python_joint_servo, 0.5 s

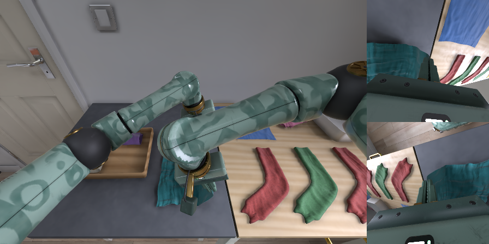R joints 110 11 -105 116 135 -118 142, 372 -75 103, 2 -37 -93, -1 93 -37, 2. L joints 82 -1 -62 62 101 -101 -94, 585 -87 101, 3 -38 -92, -1 -92 38, 2. Torso joints 240. Base. Head 0 42. Camera 193 0 500, 74 0 -67, 0 -100 0
right.servo_j([1.926, 0.196, -1.837, 2.029, 2.352, -2.053, 2.485])
right.gripper.move(0.002)
left.servo_j([1.430, -0.023, -1.084, 1.085, 1.755, -1.764, -1.633])
left.gripper.move(0.002)
torso.move(0.240)
base.move(0.000, 0.000, 0.000)
head.move(-0.002, 0.733)

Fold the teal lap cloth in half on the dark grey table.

right.servo_j([1.945, 0.066, -1.810, 1.909, 2.417, -2.063, 2.493])
right.gripper.move(0.000)
left.servo_j([1.423, 0.101, -1.065, 1.220, 1.827, -1.826, -1.596])
left.gripper.move(0.000)
